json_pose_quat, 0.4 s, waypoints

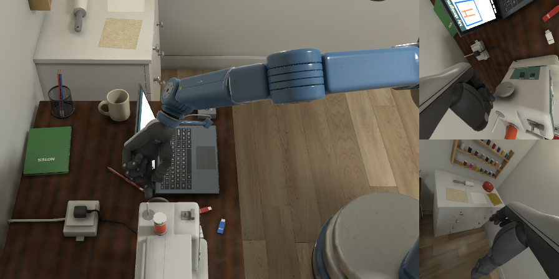R 854 71 1193, 0 0 -100, 100 0 0, 136, tips 21 -16 175, 30 148 177, 6 149 178, -18 150 173, -40 147 146. L 491 882 1029, -60 71 -38, -71 -24 67, 0, tips 30 -63 114, 24 -68 177, 9 -62 105, -14 -57 94, -32 -55 85. Camera -228 1458 2286, 44 -50 -75, -73 -69 3
{"right": {"position": [0.854, 0.071, 1.193], "rotation": [0.001, 0.707, 0.707, -0.001], "gripper": 0.136, "thumb": [0.021, -0.016, 0.175], "index": [0.030, 0.148, 0.177], "middle": [0.006, 0.149, 0.178], "ring": [-0.018, 0.150, 0.173], "little": [-0.040, 0.147, 0.146]}, "left": {"position": [0.491, 0.882, 1.029], "rotation": [0.019, -0.556, 0.616, 0.558], "gripper": 0.000, "thumb": [0.030, -0.063, 0.114], "index": [0.024, -0.068, 0.177], "middle": [0.009, -0.062, 0.105], "ring": [-0.014, -0.057, 0.094], "little": [-0.032, -0.055, 0.085]}}

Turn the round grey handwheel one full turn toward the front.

{"right": {"position": [0.856, 0.074, 1.192], "rotation": [0.000, 0.707, 0.707, -0.001]}, "left": {"position": [0.510, 0.901, 0.995], "rotation": [0.023, -0.553, 0.620, 0.556], "index": [0.025, -0.068, 0.177], "middle": [0.009, -0.061, 0.106]}}
